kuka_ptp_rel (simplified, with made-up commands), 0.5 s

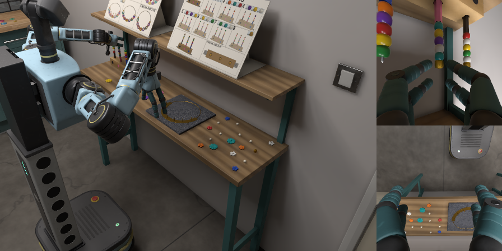R joints 64 111 -28 136 125 -108 -54, 251 -350 1072, 0 0 -100, 0 100 0, 112, tips 19 -66 131, 19 66 131, -19 66 131, -19 -66 131. L joints 98 72 -107 97 -151 54 171, 634 489 973, 77 44 -47, -50 87 0, 21, tips 19 18 131, 19 -19 131, -19 -19 131, -19 19 131. Torso joints 635. Base. Camera -330 -1190 1706, 55 60 -58, 74 -67 1

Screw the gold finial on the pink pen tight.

L: GRIP(5.9)
L: SET_thumb({thumb_x 0.4, thumb_y -5.3, thumb_z 0.0})
L: SET_index({index_x 0.0, index_y 3.9, index_z 0.0})
L: SET_middle({middle_x 0.0, middle_y 6.2, middle_z 0.0})
L: SET_ring({ring_x 0.0, ring_y -4.9, ring_z 0.0})
